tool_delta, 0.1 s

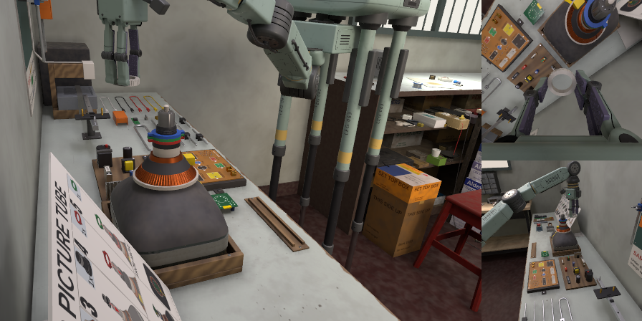R -212 133 733, -1 100 0, -27 0 -96, 48. Base. Camera 1209, 3 38 93, 100 -8 0

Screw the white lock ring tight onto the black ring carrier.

R549529495500501484495 B500500500
